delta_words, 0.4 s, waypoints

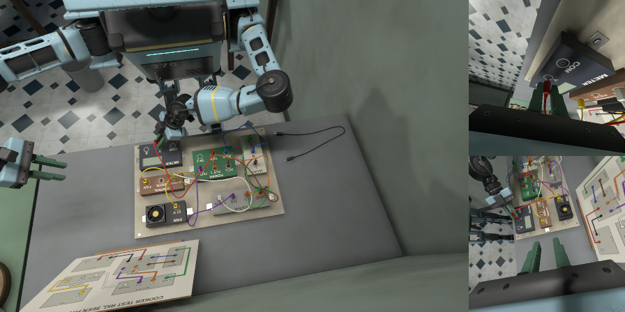R -471 636 235, 57 82 9, 16 0 -99, 25. L -286 856 433, -56 79 -25, 41 0 -91, 15. Base. Camera 932, 0 91 40, 100 0 0

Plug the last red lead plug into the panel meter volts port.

R right 0 L down 3 tipaway 0 close 14 B500500500
